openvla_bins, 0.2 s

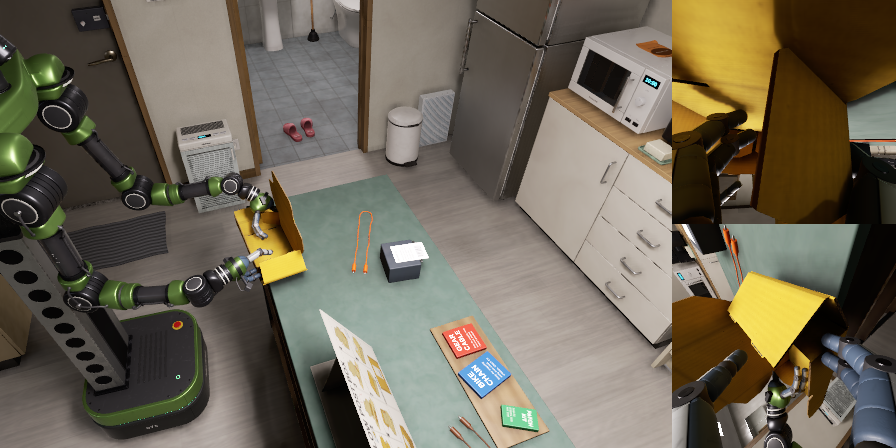R -245 129 1510, 56 -8 82, -53 73 43, 81, tips 0 -50 145, 12 49 147, -12 49 146. L -232 27 1713, 42 91 -5, 85 -37 36, 73, tips 0 47 145, 12 -47 145, -12 -38 146. Base. Camera 2064, -2 -72 -69

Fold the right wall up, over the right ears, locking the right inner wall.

129 132 126 147 127 143 159 128 128 128 128 128 128 128 128 128 128 128 128 128 128 128 118 128 130 128 128 126 128 128 127 128 128 128 128
